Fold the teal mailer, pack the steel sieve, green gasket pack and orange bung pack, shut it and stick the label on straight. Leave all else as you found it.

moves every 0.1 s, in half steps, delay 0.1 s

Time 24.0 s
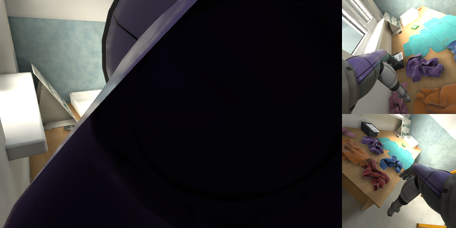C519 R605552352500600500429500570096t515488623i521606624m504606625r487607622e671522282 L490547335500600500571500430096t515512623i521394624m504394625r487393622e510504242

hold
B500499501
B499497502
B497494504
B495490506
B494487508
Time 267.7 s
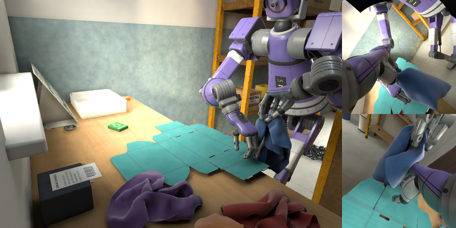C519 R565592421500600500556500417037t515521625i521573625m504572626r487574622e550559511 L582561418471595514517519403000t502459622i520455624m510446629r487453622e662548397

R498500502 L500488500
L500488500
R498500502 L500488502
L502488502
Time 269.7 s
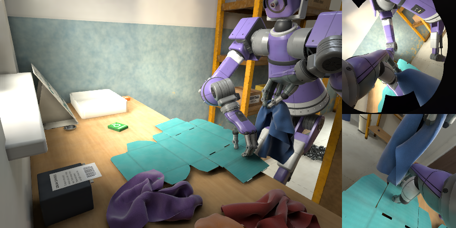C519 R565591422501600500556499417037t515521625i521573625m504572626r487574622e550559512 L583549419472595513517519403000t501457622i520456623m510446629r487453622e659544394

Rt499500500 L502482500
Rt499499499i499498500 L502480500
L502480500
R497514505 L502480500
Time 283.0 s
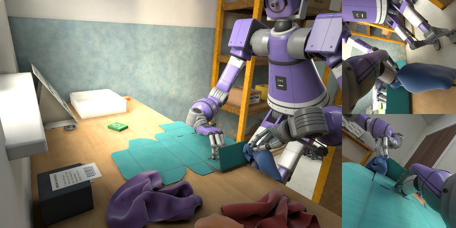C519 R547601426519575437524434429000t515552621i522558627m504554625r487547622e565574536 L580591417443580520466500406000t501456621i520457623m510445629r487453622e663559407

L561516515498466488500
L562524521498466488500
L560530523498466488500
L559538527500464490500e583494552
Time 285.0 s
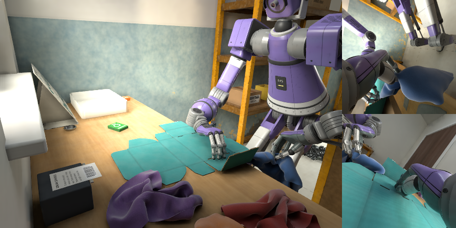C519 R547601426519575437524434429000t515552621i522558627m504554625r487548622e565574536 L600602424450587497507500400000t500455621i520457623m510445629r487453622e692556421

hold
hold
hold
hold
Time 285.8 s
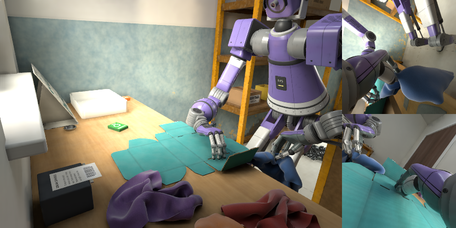C519 R547601426519575437524434429000t515552621i522558627m504554625r487548622e565574536 L602602423450586497506500400000t500455621i520457623m510445629r487453622e693554420

L537494476
hold
L499502496
hold
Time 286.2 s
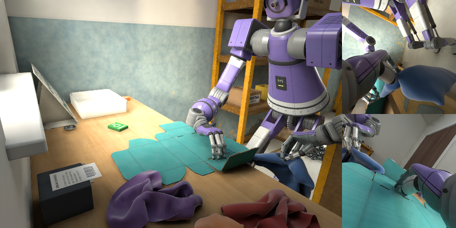C519 R547601426519575437524434429000t515552621i522558627m504554625r487548622e565574536 L607601420450586499503500400000t500455621i520457623m510445629r487453622e696551420

hold
hold
L502502498
L506500499
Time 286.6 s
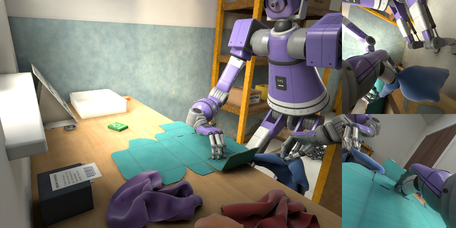C519 R547601426519575437524434429000t515552621i522558627m504554625r487548622e565574536 L607601420450586499503500400000t500455621i520457623m510445629r487453622e696551420

L510500498
L510502498
L510502498
L510500498
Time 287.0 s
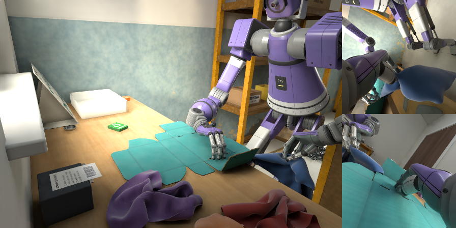C519 R547601426519575437524434429000t515552621i522558627m504554625r487548622e565574536 L610601420450586499503500400000t500455621i520457623m510445629r487453622e698550421

L510500498
L512502498
L512502498
L510500498
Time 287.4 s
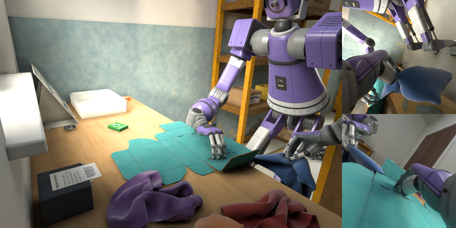C519 R547601426519575437524434429000t515552621i522558627m504554625r487548622e565574536 L612601421450586499503500400000t500455621i520458623m510445629r487453622e700549422

L512500498
L512502498
L512502498
L512502498
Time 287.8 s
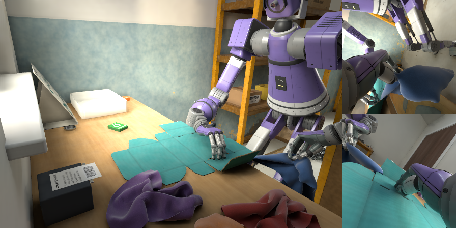C519 R547601426519575437524434429000t515552621i522558627m504554625r487548622e565574536 L614600421449586499503500400000t500455621i520458623m510445629r487453622e702548424

L514502498
L514502500500502498500
L516502500
L514500498
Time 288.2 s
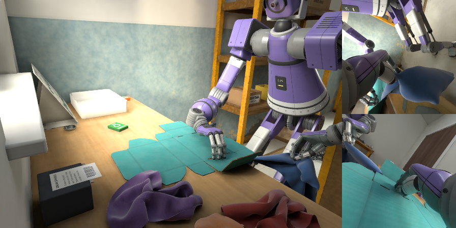C519 R547601426519575437524434429000t515552621i522558627m504554625r487548622e565574536 L617600421449586499502500400000t499455621i520458623m510446629r487453622e704547425

L514500498
L516502500
L518502499
L518502499
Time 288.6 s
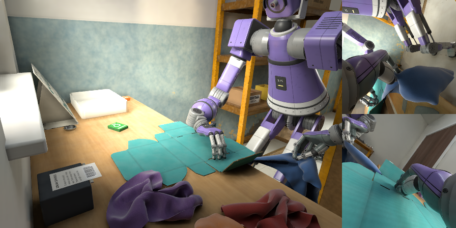C519 R547601426520575437524434429000t515552621i522558627m504554625r487549622e565574536 L619600421449586499503500400000t498455620i520459622m509447629r487452622e705546426

L518502499
L500500498500500500500i499511494
L496500499
L500502498502500498500
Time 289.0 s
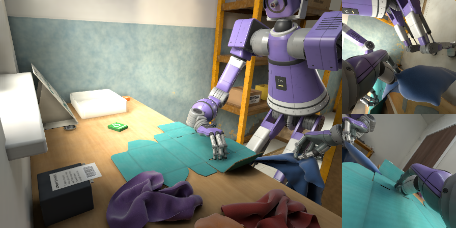C519 R548601426520575437524434429000t515552621i522558627m504555626r487549623e565574536 L619600421449586498503499400000t498454620i520459622m509447628r487452622e705546426

hold
hold
hold
hold
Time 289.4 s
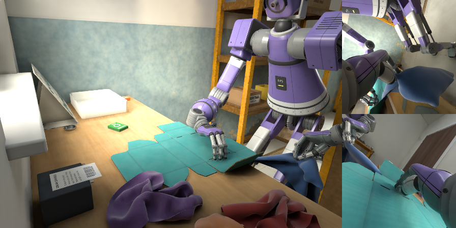C519 R548601426520575437524434429000t515552621i522558627m504555626r487549623e565574536 L619600421449586499503500400000t498454620i520459622m509447628r487452622e705546426

hold
hold
R498534500
hold
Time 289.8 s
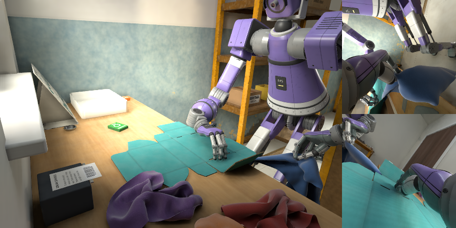C519 R548601426520575437524434429000t515552621i522558627m504555626r487549623e565574536 L619600421449586499503500400000t498454620i520459622m509447628r487452622e705546426

hold
hold
hold
L500502500500502498500
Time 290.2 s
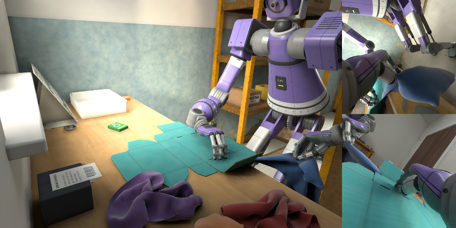C519 R548601426520575437524434429000t515552621i522558627m504555626r487549623e565574536 L619600421449586499503500400000t498454620i520459622m509447628r487452622e705546426

L488502500
Rr501497499 L473502498
R498530500t500495502i498493498m500497499r500500499 L471502496
R500520500512498500500t500490502i499495498m500499499r500504500 L475502498
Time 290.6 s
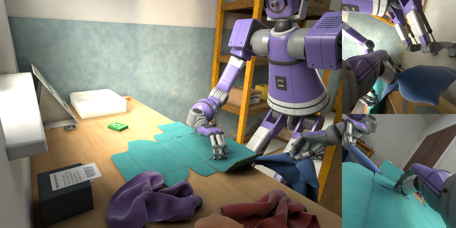C519 R548601426520575437524434429000t515552621i522558627m504555626r487549623e565574536 L615601421450587499502500400000t498454620i520459622m510447628r487452622e702548423

R504488497521494503500t500482503i499501499m500504500r500507500 L484502498t519475489
R507454495525492504500t500485503i499497498m500501500r500506499
R511438490523490505500t500479503i499503499m500506500r501507499
R511444490521490507500t500492501i500501500m500502500
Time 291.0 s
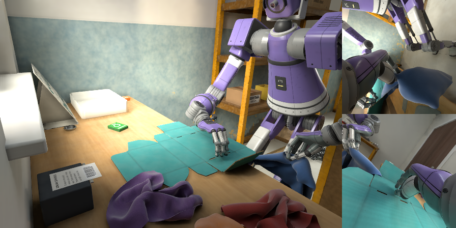C519 R549594426521584450530446422006t515536624i521557625m504557625r487556621e557570535 L612601420450587499502500400000t498454620i520459622m510447628r487452622e701549422

R508460489519490507500t500492500i500507500m500507500r500509500
R504468489517492507500t500499500i500503500m500503500r500504500
R506474489515492506500t500494500i500508500m500508500r500508500
R508478487513492506500t500499500i500503500m500503500r500502500
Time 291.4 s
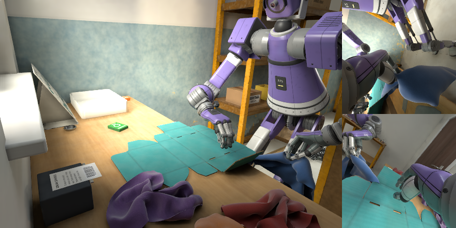C519 R550587424519591462538458417019t515529624i521563625m504564625r488564621e550565530 L612601420450587499502500400000t498454620i520459622m510447628r487452622e701549422

R510486486513492506500t500494500i500507500m500507500r500507500
R510492486513492506500t500498500i500502500m500502500r500502500
R508498487513494506500t500493500i500507500m500507500r500507500
R510500484511496506500t500498500i500502500m500502500r500502500
